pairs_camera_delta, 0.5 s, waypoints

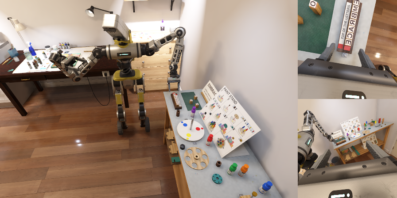R -491 -246 1179, 96 26 -5, -21 66 -72, 110. L 231 -82 1491, 7 97 23, -100 8 -5, 73. Base. Camera 983, -2 -76 -65

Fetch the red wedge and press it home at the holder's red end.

R: position x=+0 y=+0 z=+0 | L: position x=+23 y=-51 z=-56 rotation rx=-0.5 ry=-0.2 rz=+0.1 grip=+18 | base forward=+0 left=+0 turn_left=+0.0
